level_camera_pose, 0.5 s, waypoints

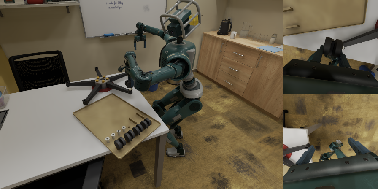R -21 501 1601, -1 100 0, 77 0 63, 110. L -86 582 1008, -3 100 -2, -42 1 91, 43. Base. Camera 733, 0 56 83, 100 1 0
R495625650499600500577500563110 L479645502497600498458501591043 B500500500

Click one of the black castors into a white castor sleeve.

R495625650499600500577501563110 L471650516495600500498500600034
